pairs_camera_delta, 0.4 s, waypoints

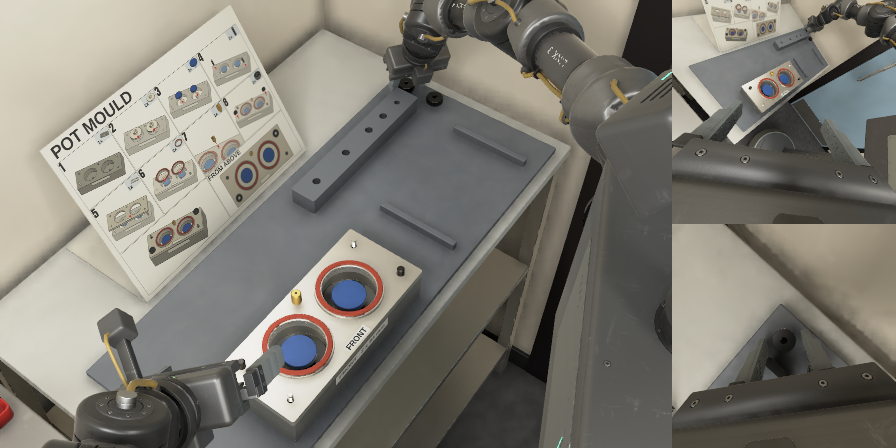R 138 -273 1693, -10 31 95, 96 -23 18, 47. L -117 144 874, 24 -14 96, 94 -21 -26, 110. Base. Camera 2001, -1 -63 -78

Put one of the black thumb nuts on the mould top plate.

R: position x=+0 y=+3 z=+3 rotation rx=-0.4 ry=+0.4 rz=-0.3 grip=-40 | L: position x=+0 y=+1 z=+0 | base forward=+0 left=+0 turn_left=+0.0
